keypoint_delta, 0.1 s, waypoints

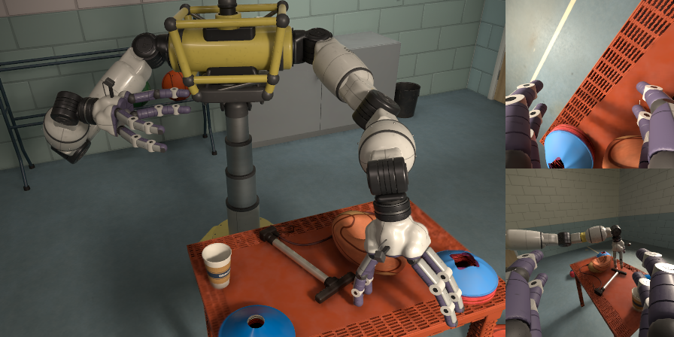R -265 513 1211, 98 7 -17, -18 9 -98, 202, tips 29 -117 235, 29 116 235, -29 116 235, -29 -116 235. L 350 859 791, 17 95 -26, -77 29 56, 202, tips 29 117 235, 29 -117 235, -29 -117 235, -29 117 234. Camera 1639, -2 50 87, 100 4 0

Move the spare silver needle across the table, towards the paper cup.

R500500500 L506498495509507484514485504t500500500i500500500m500500500r500497502
